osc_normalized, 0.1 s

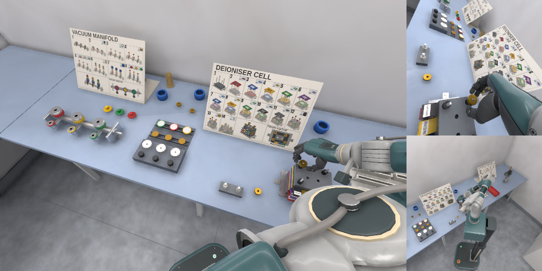R 215 -477 135, 0 -2 -100, 99 16 0, 30, tips 15 25 124, 24 69 125, 7 70 125, -10 41 60, -22 40 54. Base. Head -27 55. Camera 114 -39 717, 51 -26 -82, -45 -89 0

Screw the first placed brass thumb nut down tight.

[0.000, 0.003, 0.002, 0.003, 0.011, 0.289, 0.37, 0.000, 0.000, 0.000, 0.000, 0.000, 0.000, 0.000, 0.000, 0.000, 0.000, 0.003, 0.022, -0.004, 0.001, 0.014, 0.000, 0.000, 0.000, 0.000, 0.000]
